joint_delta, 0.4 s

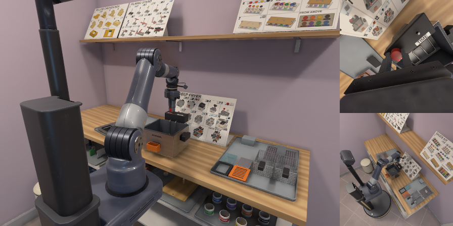R joints -16 46 54 0 80 43, 604 161 202, 0 1 -100, -45 -89 0, 29. Torso joints 505. Base. Camera -381 -502 563, 78 54 -31, 57 -82 0

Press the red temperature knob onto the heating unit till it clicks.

R500505508500486500471 B500500500
